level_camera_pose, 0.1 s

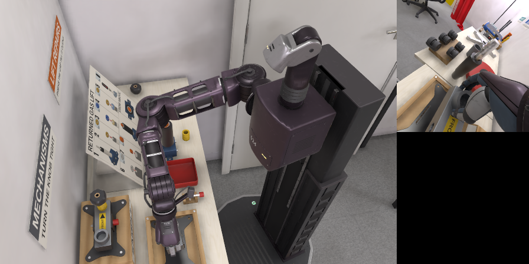R -77 1009 406, -2 98 20, 16 20 -97, 40, tips 12 16 104, 21 68 105, 6 70 105, -8 36 47, -18 35 43. Base. Camera 1190, 0 78 62, 100 1 0
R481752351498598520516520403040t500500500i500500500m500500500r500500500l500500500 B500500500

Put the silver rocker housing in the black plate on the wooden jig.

R481753349497598521516521404025t507543479i498476495m499476492
